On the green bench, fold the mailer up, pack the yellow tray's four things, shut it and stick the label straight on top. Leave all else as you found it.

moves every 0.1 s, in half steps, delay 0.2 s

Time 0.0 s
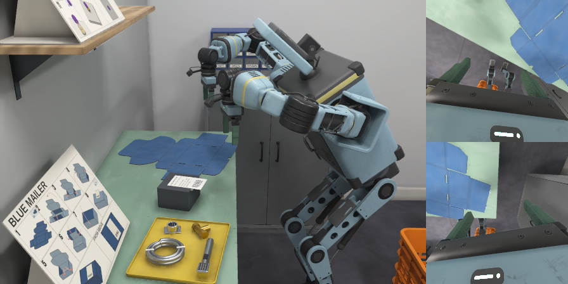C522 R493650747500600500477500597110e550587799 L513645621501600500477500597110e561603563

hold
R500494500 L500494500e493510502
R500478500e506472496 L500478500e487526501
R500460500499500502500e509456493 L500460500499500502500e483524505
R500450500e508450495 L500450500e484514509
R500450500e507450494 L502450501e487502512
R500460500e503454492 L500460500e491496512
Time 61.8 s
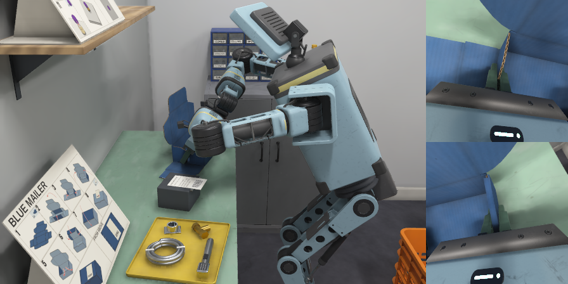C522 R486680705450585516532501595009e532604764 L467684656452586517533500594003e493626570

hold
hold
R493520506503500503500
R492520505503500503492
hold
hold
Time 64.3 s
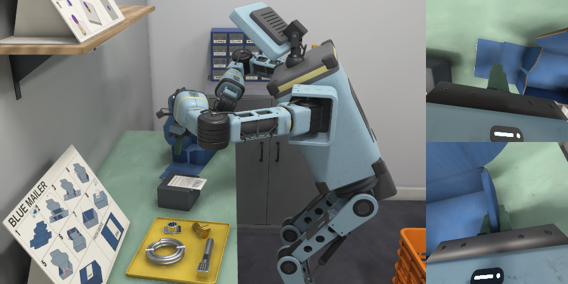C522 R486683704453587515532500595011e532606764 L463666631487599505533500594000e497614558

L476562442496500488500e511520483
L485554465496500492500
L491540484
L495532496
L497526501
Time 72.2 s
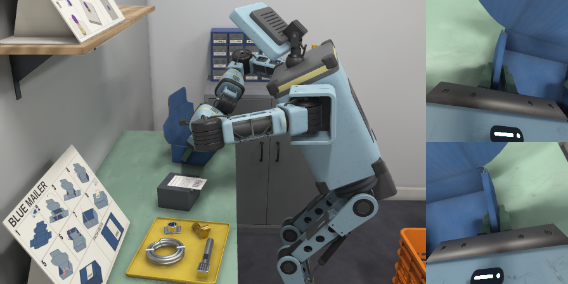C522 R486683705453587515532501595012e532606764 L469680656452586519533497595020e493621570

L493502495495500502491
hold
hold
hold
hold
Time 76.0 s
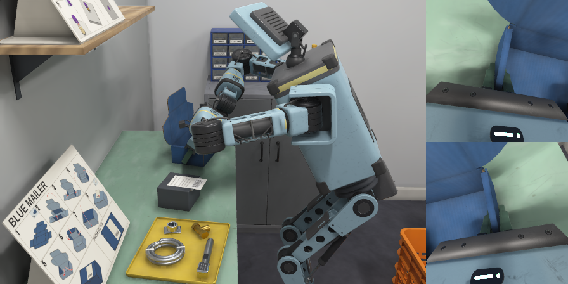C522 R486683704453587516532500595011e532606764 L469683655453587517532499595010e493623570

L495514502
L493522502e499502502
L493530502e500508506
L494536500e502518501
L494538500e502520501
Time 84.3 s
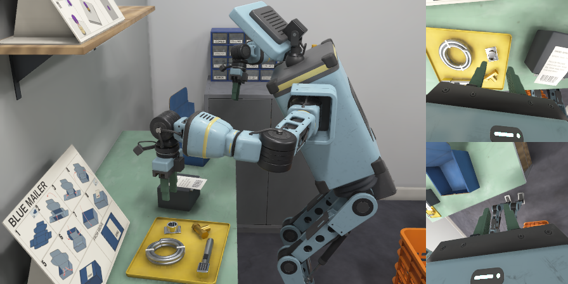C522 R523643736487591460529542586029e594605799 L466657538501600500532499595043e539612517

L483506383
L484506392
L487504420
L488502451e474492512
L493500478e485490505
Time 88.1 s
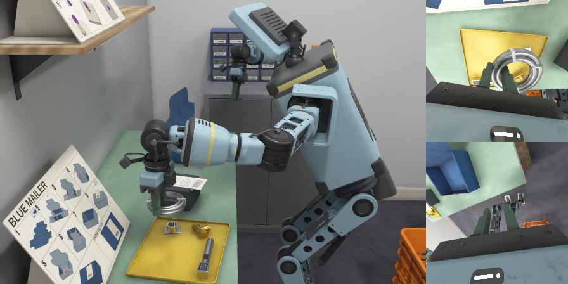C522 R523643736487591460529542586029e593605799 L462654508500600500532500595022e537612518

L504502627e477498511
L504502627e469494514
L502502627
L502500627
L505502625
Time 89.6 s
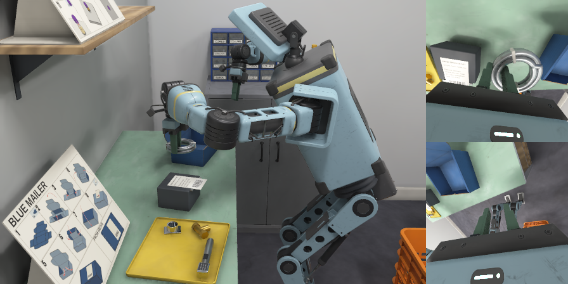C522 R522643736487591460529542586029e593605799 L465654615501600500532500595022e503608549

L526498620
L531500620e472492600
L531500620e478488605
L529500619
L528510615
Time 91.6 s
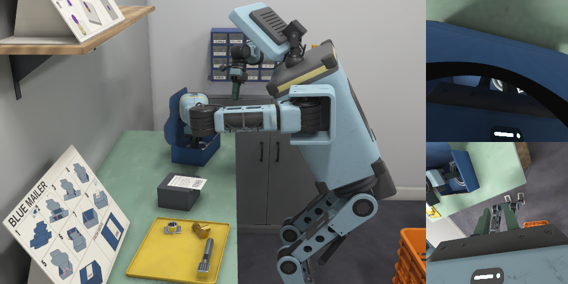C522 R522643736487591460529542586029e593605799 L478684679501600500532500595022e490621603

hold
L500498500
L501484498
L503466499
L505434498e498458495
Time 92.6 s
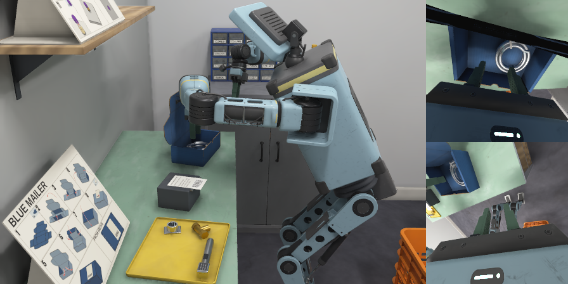C522 R523643736487591460529542586029e593605799 L479664677500600500532500595049e490610600

L469488386e508494396
L469496382e515498395
L470500385498500499500e522504399
L470498385e529502404
L475502382e534506408
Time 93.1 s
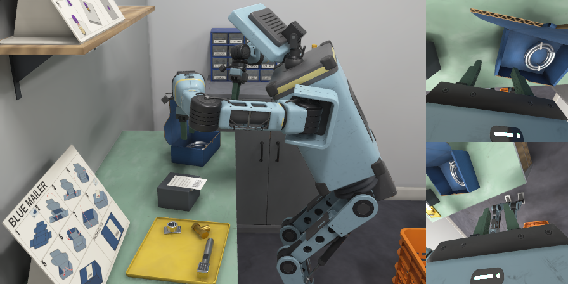C522 R522643736487591460529542586029e593606800 L472654648501600501532499595066e491606576

L484504381e543506405
L495506381499508502500
L504504384500518504500
L516512382501524503500
L523504385503524503500
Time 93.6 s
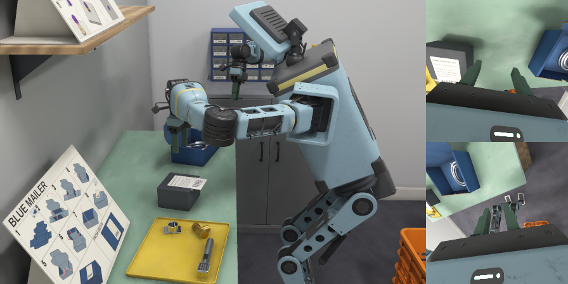C522 R522643736486591460529542586029e594604799 L468654615499600501537500593066e502607549

L527506386503524503500
L529508385503526503500
L529508385503526503500
L531508388501524503500
L531508388501524503500
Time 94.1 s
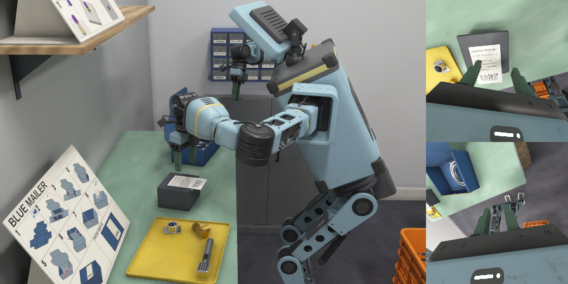C522 R522643736487591460529542586029e594605799 L475656582496600505558498582066e526611525

L529506385503526503500e599510462
L529508385503526503500e595510469
L529506387502524505500e585508478
L527506393502524505500e574506485
L525508403501522503500e563506491
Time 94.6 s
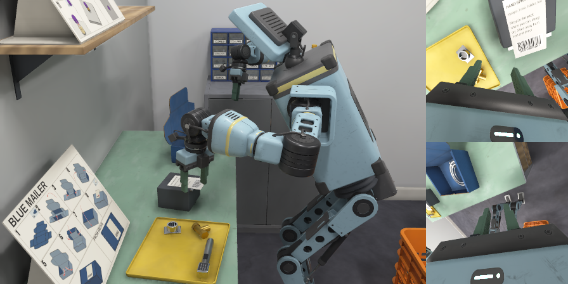C522 R523643736487591460529542586029e593606800 L483658550494599509575499566066e553613512

L519506430502516501500e540504496
L512504455500510500500
L506500479
L502500494
hold
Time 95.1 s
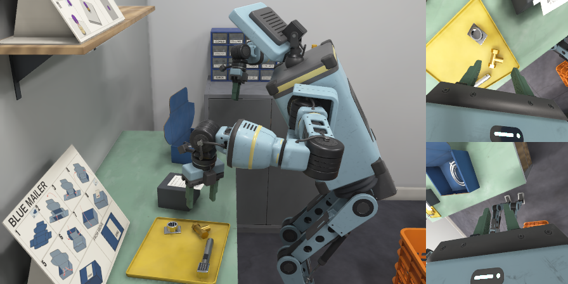C522 R523643736487591460529542586029e593606799 L489660530493599512584500554066e568615510

hold
L499518502
L501538503
L502560501
L502576501
L502572501
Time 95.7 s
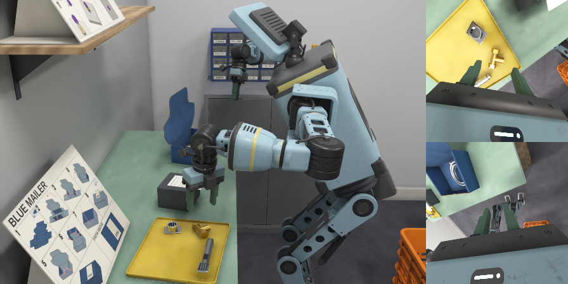C522 R522643736487591460529542586029e593606799 L489664530493599511584500554066e568614510

L502556501
L500544500
L499534502
L500518500
L500504500
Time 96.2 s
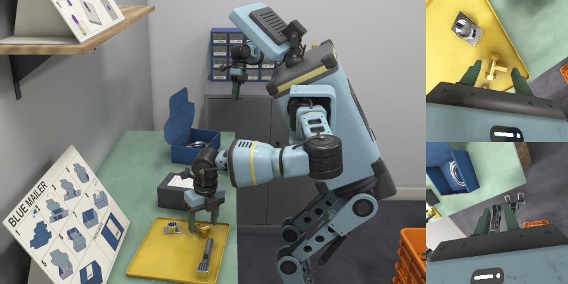C522 R522643736487591460529542586029e593606799 L489681530493599511584500554066e568614510

Le503508499
L500500500502502501460
L500500500502502501460
L500500500500500500460
L500500500500500500460
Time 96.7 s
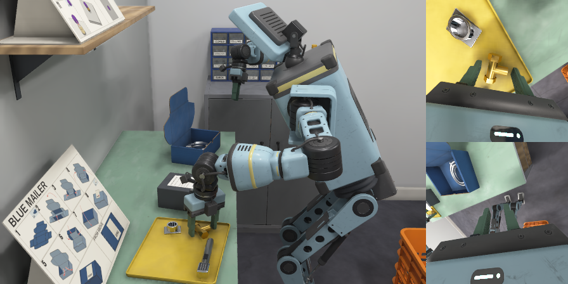C522 R523643736487591460529542586029e593606799 L489684531493599512585500553059e568615510

L500500500500500500490
L500500500500500500490
L500500500500500500490
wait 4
L500484500
L500462500
L500430500
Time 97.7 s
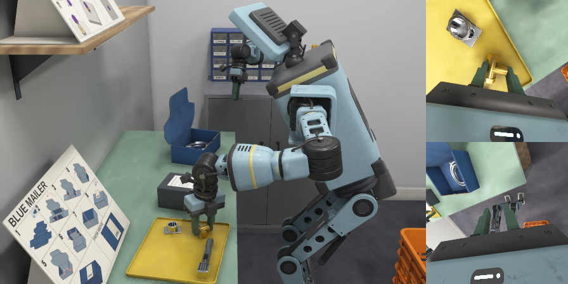C522 R522643736487591460529542586029e593606799 L489683531493599512585500553039e568615510

L501404503
L496396522498496499500
L488402545498492499500
L477432579500484500500
L471466602500476500500
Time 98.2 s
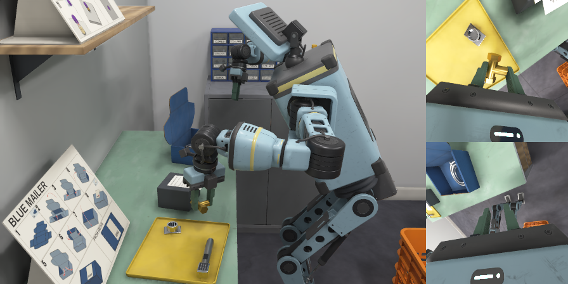C522 R523643736487591460529542586029e593606799 L489661534492599511584500555039e568614510

L469488614500472500500
L468498616502474501500
L468502616502474501500
L467500618502474501500e405494533
L469500619502474501500e401490543
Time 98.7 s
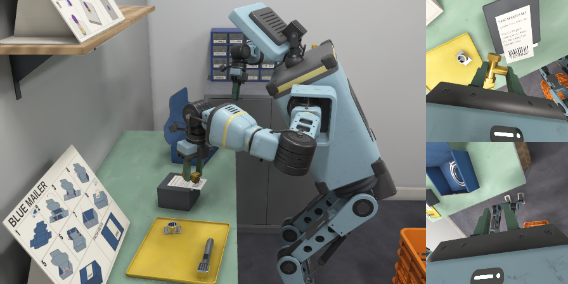C522 R522643736487591460529542586029e593606799 L481654563490599509569500572039e550613513

L470500617502474501500e405486550
L468500616500474500500
L468498616500474500500
L472500616502474501500
L478498618502476501500
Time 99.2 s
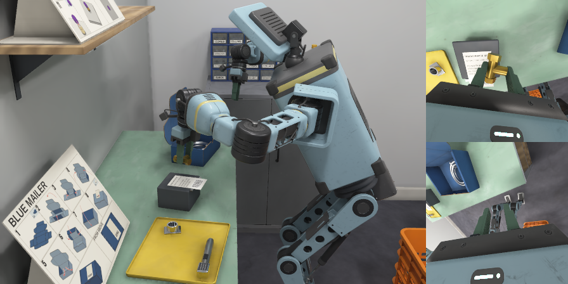C522 R523643736487591460529542586029e593606799 L472654596489599506549500587039e523610527

L486498619502480501500e429488589
L496500620499486502500e435490595
L507502620499492502500e444492594
L516504619e453492600
L520496618502500501500e462492597
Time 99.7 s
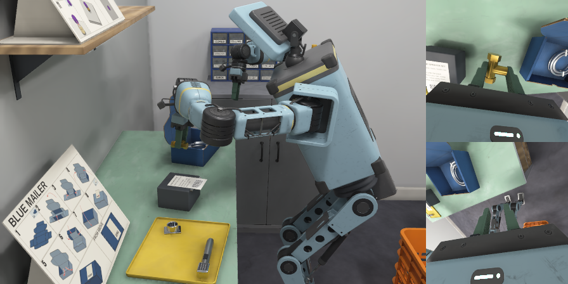C522 R523644736487591460529542586029e593605799 L468654629488599504533501594039e501608551

L523504617e468496603
L522518608e476502600
L514526595
L501554562
L487572529
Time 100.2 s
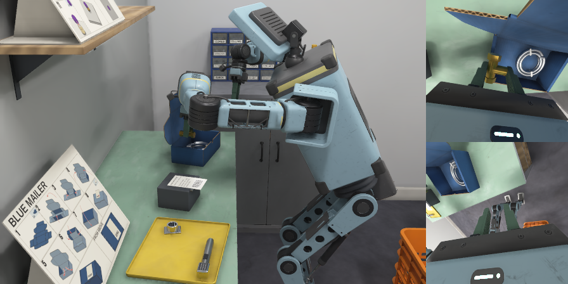C522 R522643736487591460529542586029e593606799 L473655658487599504532500595039e491606580

L481580510
L483576506
L489562502e500528504
L496548500e501522503
L498538499e501520503
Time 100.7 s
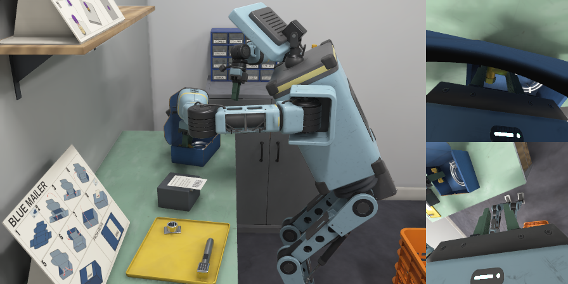C522 R522643736487591460529542586029e593606799 L470674667487599504532500595039e489617589

L500530500e501512498
L500516500
hold
hold
hold
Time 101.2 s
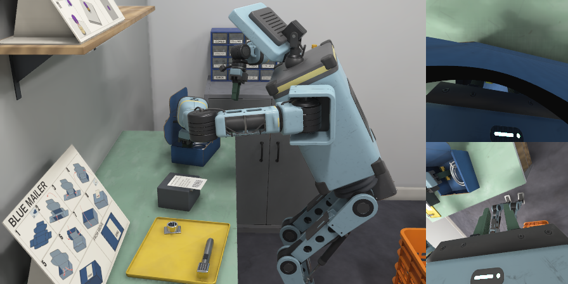C522 R522643736487591460529542586029e593606799 L470684667487599504532500595039e490621590

L500500500500500500512
hold
hold
hold
L502492501
L507476498
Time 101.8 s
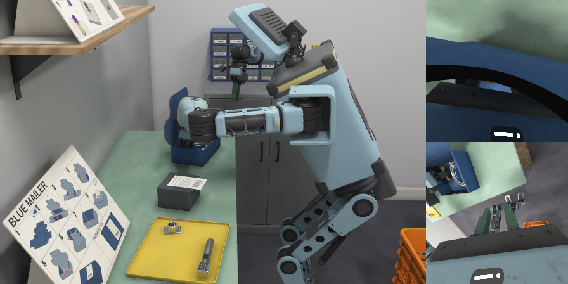C522 R522643736487591460529542586029e593606799 L470684667487599504532500595051e490621590

L512446496
L517414494
L520396482500500500511e501444479
L517390466e505442463
L506414438e510456444
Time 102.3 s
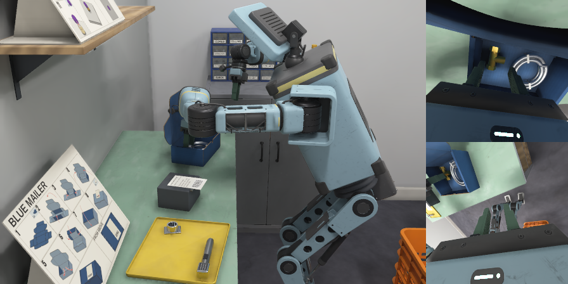C522 R522643736487591460529542586029e593606799 L472673667487599504532500595051e489616588

L488454406e517482413
L474482384e526498394
L472498379e533502397
L472502379
L476504378
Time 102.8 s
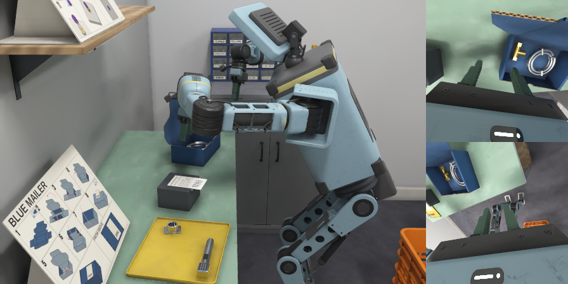C522 R522643736487591460529542586029e593606800 L471654643487599505532500595062e493607569

L482504376498510499500
L488504376495530496500
L494504376493544495500e563502421
L499506376495548496500
L501506377495548496500
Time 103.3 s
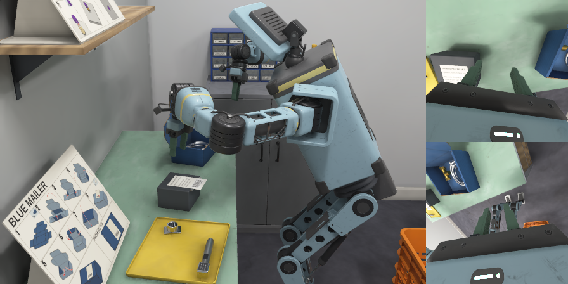C522 R522643736487591460529542586029e593605799 L466655609489599505546501589062e507610542

L501506377493548495500
L501508375493548495500
L503508375493548495500
L503506375495550496500
L502506377495550496500
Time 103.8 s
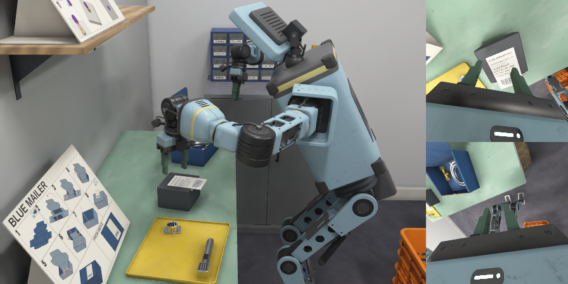C522 R522643736487591460529542586029e593605799 L466657574495600504581502559062e526612524

L501506377492548497500
L501506381492546497500
L502506403495538496500
L501504434497526497500
L500502466498514499500
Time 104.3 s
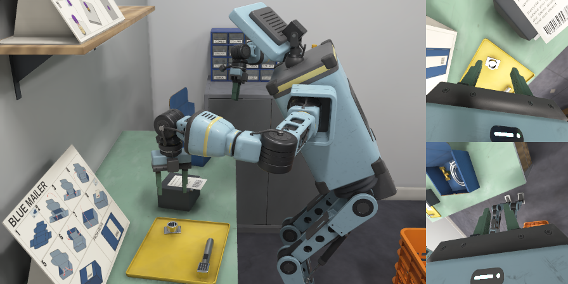C522 R522643736487591460529542586029e593605799 L467658540499600501598500518062e539613517

L500500487
hold
hold
L499518502
L499540502
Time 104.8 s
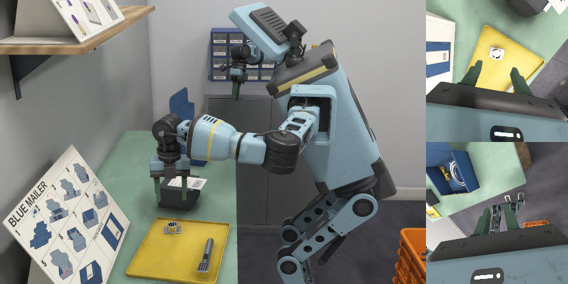C522 R523643736487591460529542586029e593605799 L467658534500600500600500509062e541613516

L499562502
L499576502
L500570500
L500556500
L499544502
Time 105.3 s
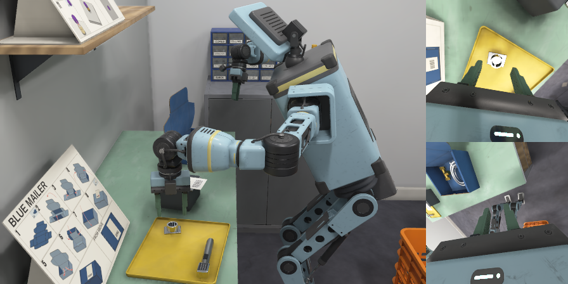C522 R522643736487591460529542586029e593605799 L467673534500600499600500509062e542615516

L499534502
L500518500
L500506500
hold
L500500500500502500460
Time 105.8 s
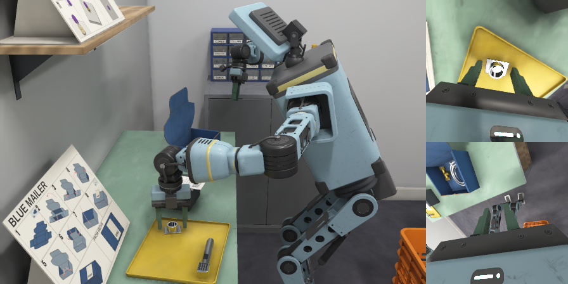C522 R522643736487591460529542586029e593605799 L467682534500600499600500509062e541616516

L500500500500502500460
L500500500500500500460
L500500500500500500462
hold
hold
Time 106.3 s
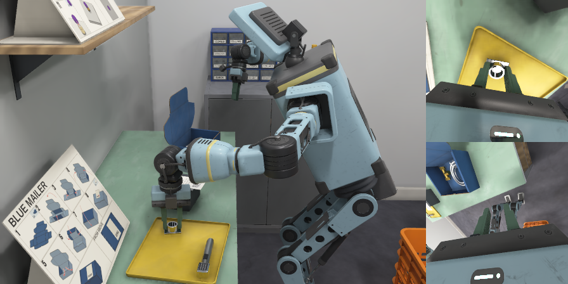C522 R522643736487591460529542586029e593605799 L467682534500600499600500509032e541616516

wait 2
L500482500
L500460500
L500430500
L500404504500498500500
L500398528500490500500
L498408557500480500500
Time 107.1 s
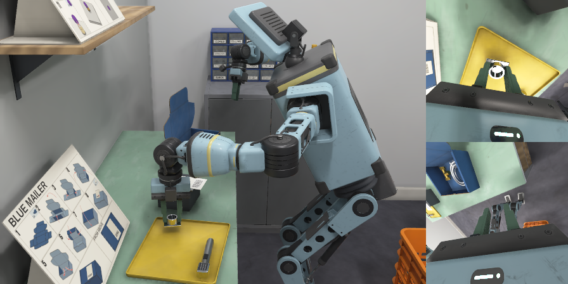C522 R522643736487591460529542586029e593605799 L467674534500600500600500509031e542615516

L497440589500466500500
L497474612500456500500
L498494623501452498500e442496530
L498500623501452498500
L498500623502452501500
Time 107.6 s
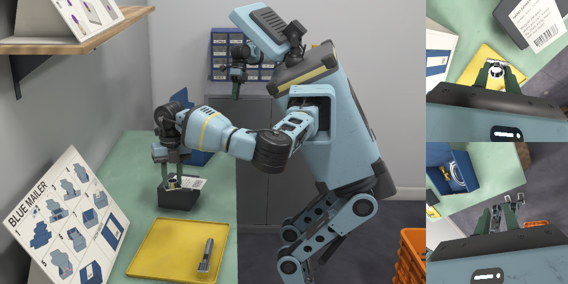C522 R523643736487591460529542586029e593605799 L466654553499600499594501533031e534614519

L499502623502452501500
L498500623502452501500
L498500623500452500500e432496562
L498500621500452500500e434490569
L500498621502452501500
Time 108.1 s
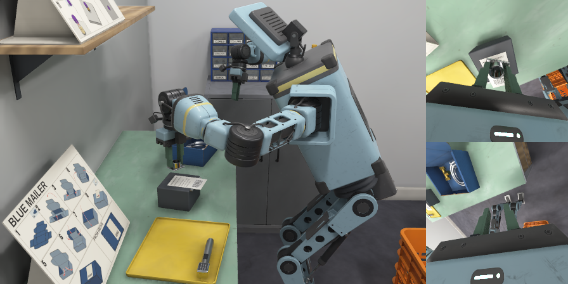C522 R523643736487591460529542586029e593605799 L466654587500600500570500571031e517614532

L509500620502456501500
L517502621502462501500
L527502619502478501500
L536502618e460494585
L541502615e466490588
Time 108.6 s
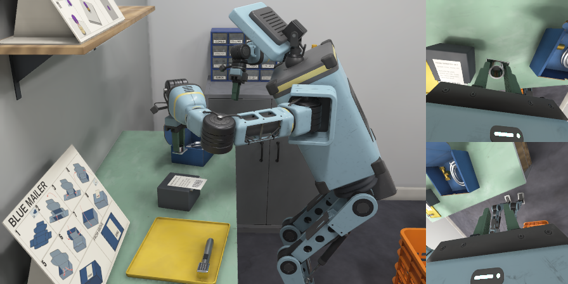C522 R522643736487591460529542586029e593605799 L468654621501600500535500594031e500613553

L546502613
L546508606
L544518599
L530544569
L515568535
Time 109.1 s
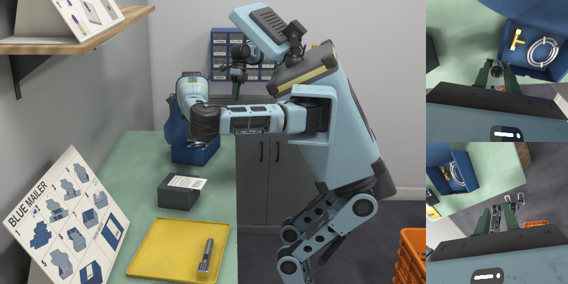C522 R522643736487591460529542586029e593605799 L479655653500600500532500595031e491612578

L506582513e501538509
L501580503e503534499
L500564500
L501550498
L499540497
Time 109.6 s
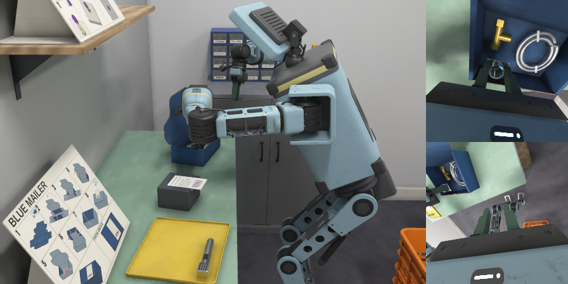C522 R522643736487591460529542586029e593605799 L484673663501600500532500595031e490621587

L498532499
L500516500
L500504500
L500500500
hold
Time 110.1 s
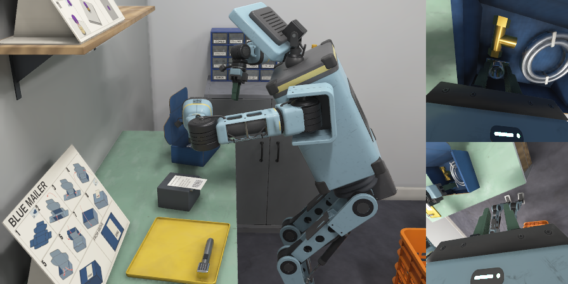C522 R522643736487591460529542586029e593605799 L484683663501600500532500595031e491626586

L500500500500500500512
hold
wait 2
L500498500
L500484500
L500464500
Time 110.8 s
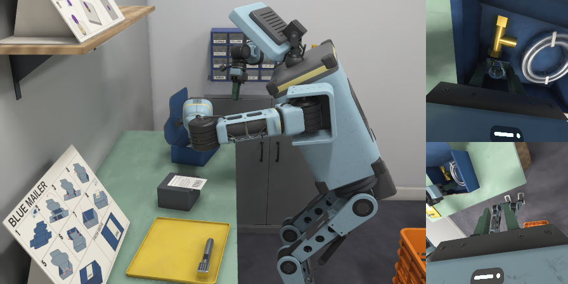C522 R522643736487591460529542586029e593605799 L484683663500600500532500595043e491627586

L498432499
L497406497e496448500
L492396482500498500500e498440489
L482402461
L469436429
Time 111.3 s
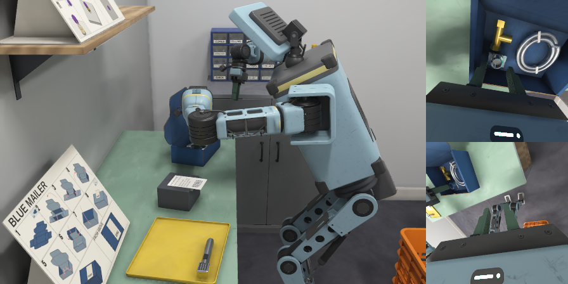C522 R522643736487591460529542586029e593605799 L483672663500600500532500595043e490619586

L457474401
L453494389
L454500387e529498410
L463502386
L473502383498504499500
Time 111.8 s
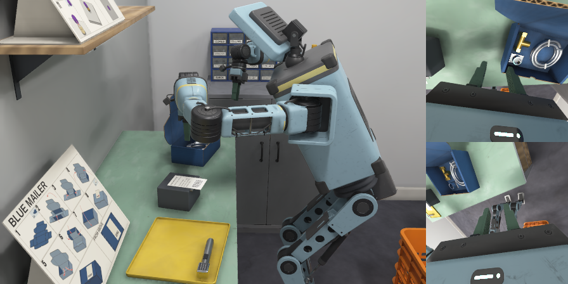C522 R522643736487591460529542586029e593605799 L474654642500600501532499595043e493613568

L487502380497518501500
L499504380497532501500
L510506380500538500500e565502415
L520506382501540498500e576496415
L524506383498540499500
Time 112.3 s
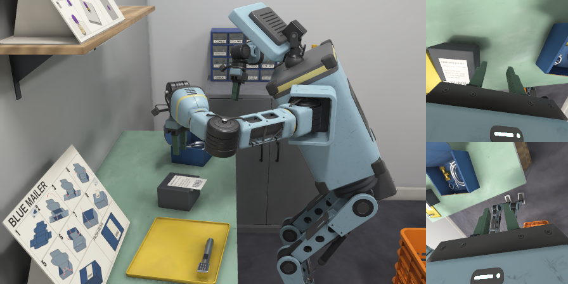C522 R522643736487591460529542586029e593606799 L468654609500600500544500590043e506614544

L526506384498540499500
L526506382498540499500
L526506382498540499500
L526506382500540500500
L526504384500540500500
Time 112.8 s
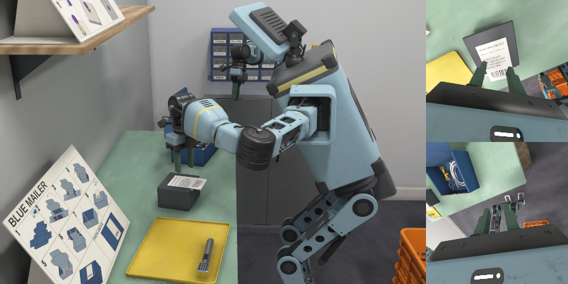C522 R522643736487591460529542586029e593605799 L475656576500600500574500567043e529614523

L526506384498540499500
L526506382498540499500
L526506382500540500500
L524504381500540500500e561496486
L524506381498540499500e550504491
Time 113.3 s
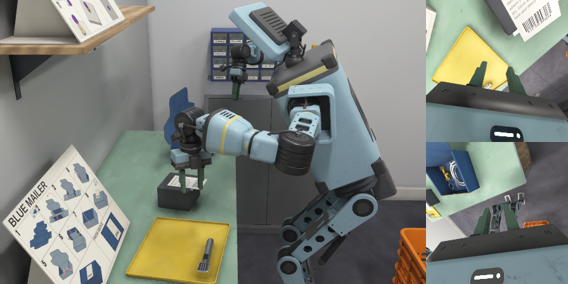C522 R522643736487591460529542586029e593605799 L482658543500600500594500535043e552612513

L526506384498540499500e543502494
L525506390500538500500
L522506399500534500500
L514504426498526499500
L508502454498516499500
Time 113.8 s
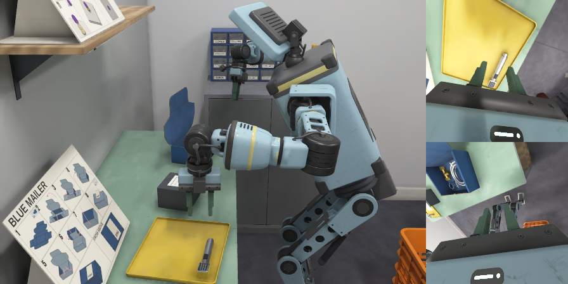C522 R522643736487591460529542586029e593605799 L489659511500600500600500498043e566612510

L504500478498508499500
hold
hold
hold
hold
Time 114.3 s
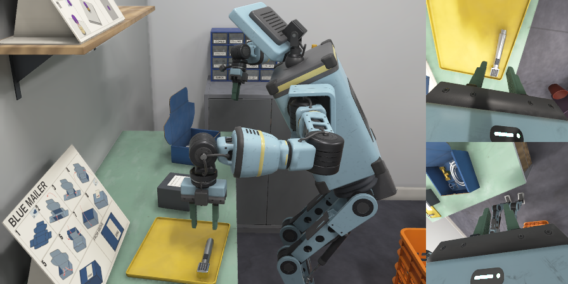C522 R522643736487591460529542586029e593605799 L492660499501600500599499485043e568611510

L502518501500500500490
L503538499
L505560498502498501500
L505578498502496501500
L503572499
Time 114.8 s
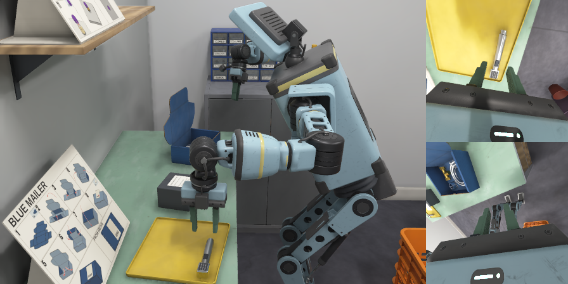C522 R522643736487591460529542586029e593605799 L492664499501600499599499485043e568611510

L502556501
L502542501
L500534500e500508500
L500520500
hold
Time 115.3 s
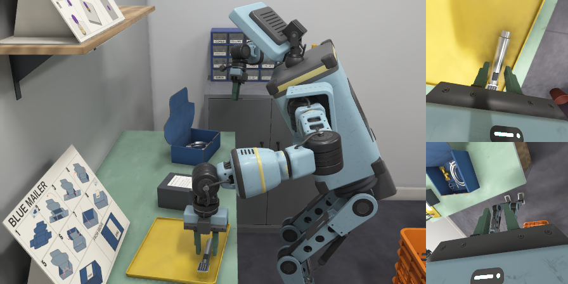C522 R522643736487591460529542586029e593605799 L493681499500600500599500486033e568611510

hold
L500498500500500500467
hold
hold
hold
